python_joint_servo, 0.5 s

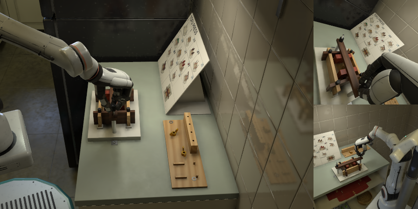R joints 39 -7 114 20 67 -95, 495 -188 152, 3 -1 -100, 94 34 2, 8, tips 21 48 177, 34 77 178, 8 77 178, -14 61 80, -31 59 72. Torso joints 404. Base. Camera 204 -1141 950, 34 70 -62, 91 -41 3
arm.servo_j([0.679, -0.125, 1.986, 0.350, 1.170, -1.650])
arm.gripper.move(0.008)
arm.move_thumb(0.021, 0.048, 0.177)
arm.move_index(0.034, 0.077, 0.178)
arm.move_middle(0.008, 0.077, 0.178)
arm.move_ring(-0.014, 0.061, 0.080)
arm.move_little(-0.031, 0.059, 0.072)
torso.move(0.404)
base.move(0.000, 0.000, 0.000)

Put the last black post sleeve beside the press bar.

arm.servo_j([0.682, -0.118, 1.981, 0.350, 1.173, -1.654])
arm.gripper.move(0.000)
arm.move_thumb(0.021, 0.055, 0.175)
arm.move_index(0.033, 0.076, 0.177)
arm.move_middle(0.009, 0.071, 0.175)
arm.move_little(-0.030, 0.059, 0.072)
